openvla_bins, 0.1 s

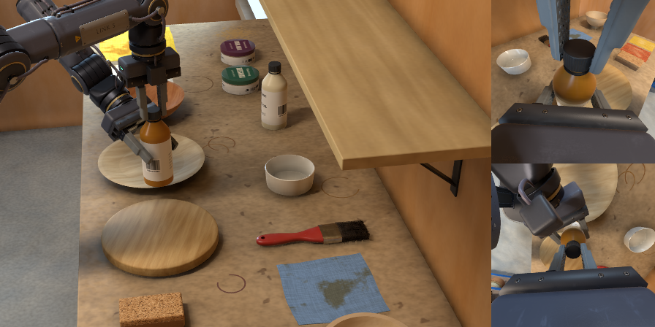R -184 -105 1609, 1 85 53, 88 -26 39, 28. L -175 -27 1649, 66 72 -22, -65 41 -64, 61. Camera 975, -1 -85 -53

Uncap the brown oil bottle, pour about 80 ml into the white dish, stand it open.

128 128 128 128 92 105 0 128 128 128 128 128 128 118
